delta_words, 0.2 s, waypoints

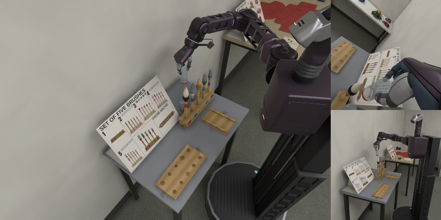R 40 689 789, 0 100 0, -80 0 -60, 17, tips 13 19 104, 13 59 105, 6 38 53, -9 35 47, -18 35 43. Base. Camera 1058, -5 77 63, 100 7 0

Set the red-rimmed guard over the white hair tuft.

R right 6 up 13 near 21 tipaway 0 close 15t502513497i501487497m500500500r500499501l501500500 B500500500
